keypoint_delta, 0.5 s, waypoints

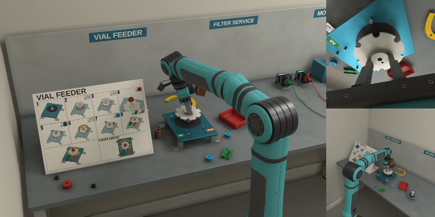R 129 903 1444, 33 94 2, -6 0 100, 36. Camera 1012, 1 53 85, 100 -2 0

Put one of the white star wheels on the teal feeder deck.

R501510500499499508500499490
